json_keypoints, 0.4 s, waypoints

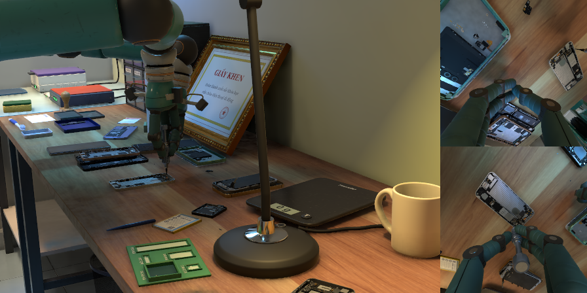R 508 -97 74, 0 0 -100, 73 69 0, 4, tips 0 -10 145, 12 10 146, -12 12 146. L 563 42 38, -28 -12 -95, -70 -65 29, 0, tips 0 6 145, 12 -4 146, -12 -3 146. Base. Camera 71 -1256 391, 43 87 -25, 89 -45 -2
{"right": {"points": [507.3, -96.3, 193.9, 499.0, -104.8, 73.9, 516.4, -88.5, 73.9], "thumb": [0.0, -9.9, 145.2], "index": [11.5, 9.6, 146.0], "middle": [-11.5, 12.5, 145.6]}, "left": {"points": [596.9, 56.1, 152.2, 556.4, 35.1, 40.8, 570.4, 48.1, 35.0], "thumb": [0.0, 5.7, 145.1], "index": [11.5, -3.9, 146.2], "middle": [-11.5, -3.2, 146.3]}, "base": [0.0, 0.0, 0.000]}

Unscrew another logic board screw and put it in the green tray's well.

{"right": {"points": [510.1, -94.2, 195.2, 500.3, -93.9, 75.2, 520.3, -95.5, 75.3], "thumb": [0.0, 10.1, 135.2], "index": [11.5, -2.4, 141.0], "middle": [-11.5, -7.6, 136.6]}, "left": {"points": [596.9, 56.2, 152.0, 556.4, 35.1, 40.6, 570.4, 48.2, 34.8], "thumb": [0.0, 3.9, 144.4], "index": [11.5, -2.4, 145.4], "middle": [-11.5, -1.6, 145.9]}}
